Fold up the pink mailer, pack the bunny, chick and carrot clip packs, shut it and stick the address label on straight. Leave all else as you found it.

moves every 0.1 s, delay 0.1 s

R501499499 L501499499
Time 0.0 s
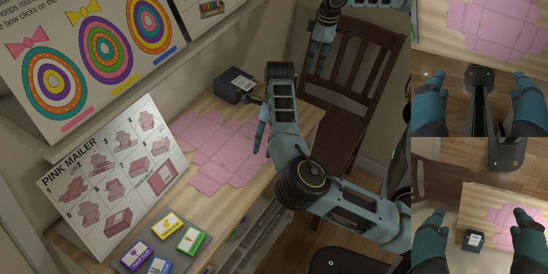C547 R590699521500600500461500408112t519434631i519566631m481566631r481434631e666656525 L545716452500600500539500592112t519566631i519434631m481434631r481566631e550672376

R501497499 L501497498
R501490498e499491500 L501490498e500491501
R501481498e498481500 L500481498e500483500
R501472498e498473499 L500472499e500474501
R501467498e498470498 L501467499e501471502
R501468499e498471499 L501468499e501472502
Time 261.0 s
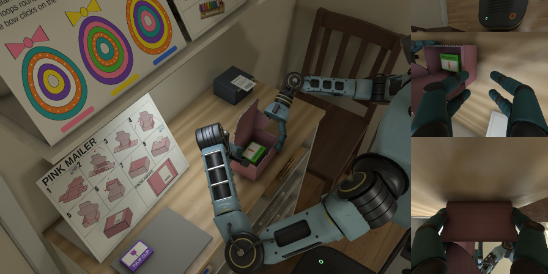C547 R549760488454557432583501444101t519441632i519558633m481559632r481439632e650726512 L519744447526591534450542424035t519526631i519474631m481476631r481525631e525714358

L526497516502501503500
L521496523502501502500m500496501
L516496527
L510497529m500495501
L503498530
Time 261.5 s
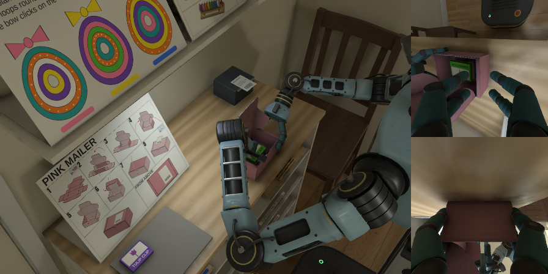C547 R549760488454557432583501444101t519441632i519558633m481559632r481439632e650726512 L529742454522591536449542425035t519526631i519474631m481475631r481525631e526716362

L494499528
L488499525
L489500517
hold
hold
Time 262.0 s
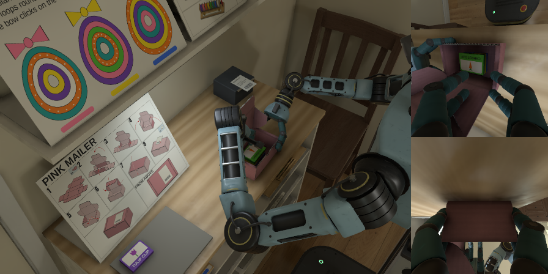C547 R549760488453557432583501444101t519441632i519558633m481559632r481439632e650726512 L527742465523591536448542426035t519526631i519474631m481473631r481525631e525715373

L499500500
hold
Lm500498500
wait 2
L513494487499500500500t500497499i500505499m500504499r500495499
L525487476497500500500t500489497i500517495m500517495r500483495
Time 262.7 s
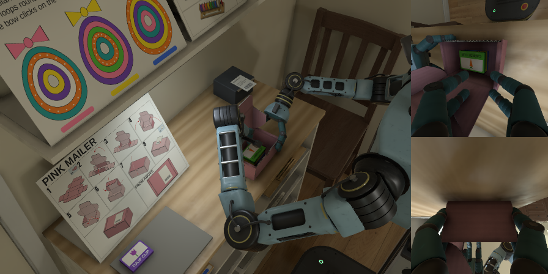C547 R549760488453557433582500443101t519441632i519558633m481559632r481439632e650726512 L526742466522591536448542426035t519526631i519474631m481474631r481525631e525715374

L531474473494504503500t500479492i500531487m500531487r500469487
L528465480493509506500t500471486i500541475m500541475r500460475
L519464491493517510500t500478489i500531480m500531481r500470480
L512468499494523512500t500512506i500482508m500485507r500516507e488475525
L507475505495528512500t500513506i500480508m500484507e486467524
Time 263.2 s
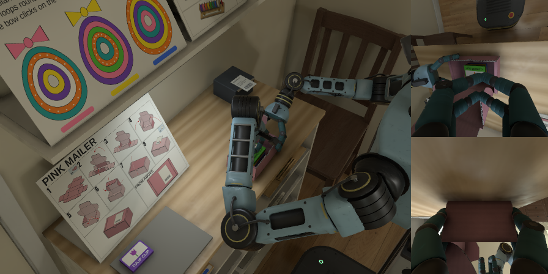C547 R549760488453557433582501443101t519441632i519558633m481559632r481439632e650726512 L536731458518594527437533430000t519509626i519498623m481495625r481505625e523712372

L503479507496530512500r500515506e485461521
L502482508497530512500e486458518
L501483508497530512500i500496501e488458516
L501483508498530512500t500499500m500499500r500501500e491460515
L501483508498530512500t500499500i500500501e495467516
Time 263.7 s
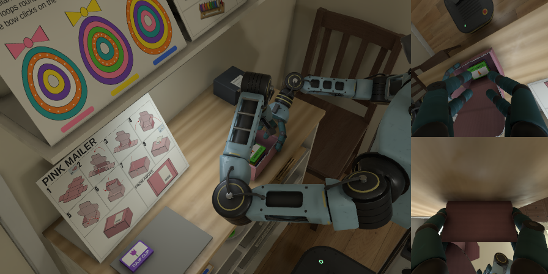C547 R549760488453557433582501443101t519441632i519558633m481559632r481439632e650726512 L538723461510598516408515463026t519521631i519479631m481480631r481520631e517697381

L501483508498530512500i500501500m500501500r500499500e498469517
L501484508498530512500e500472517
L501484508498530512500e501472516
L502484508498530512500e502471515
L501484509498530512500e502473513
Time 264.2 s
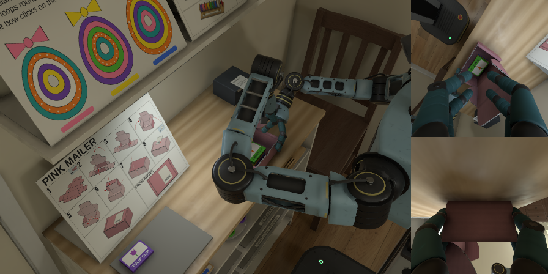C547 R549760488453557433582501443101t519441632i519558633m481559632r481439632e650726512 L538716464499599511400499501024t519520631i519480631m481480631r481520631e516683388

L500484510497530512500
L496485513497530512500
L492485518497529511500
L482491528498522507500
L475496534498514503500
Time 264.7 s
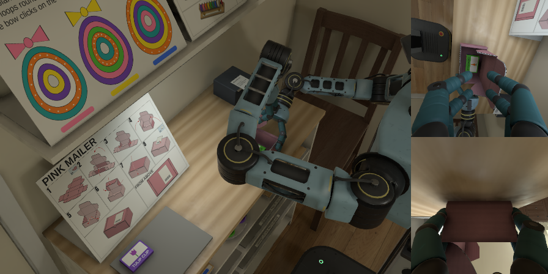C547 R549760488453557433582501443101t519441632i519558633m481559632r481439632e650726512 L536710469486599510412483544024t519520631i519480631m481480631r481519631e518674394

L478500527499506500500
L487501515
hold
hold
hold
